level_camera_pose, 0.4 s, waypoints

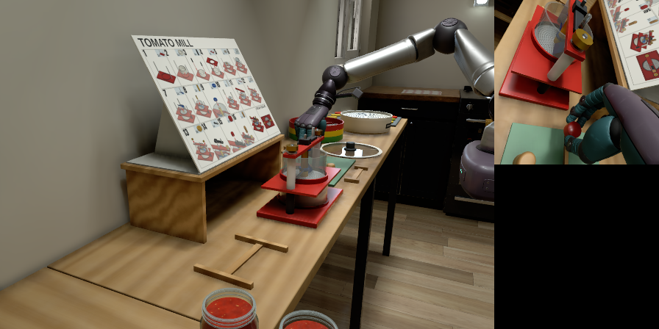R 194 299 1137, 1 100 0, -74 1 -67, 15, tips 14 30 124, 24 60 126, 6 62 125, -10 40 59, -21 40 54. Base. Camera 395, 0 29 96, 100 0 0
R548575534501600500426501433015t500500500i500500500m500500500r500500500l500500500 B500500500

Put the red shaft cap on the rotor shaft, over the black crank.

R542556523500600500408500462001t502516495i498492498m500493497r500501498l500501498
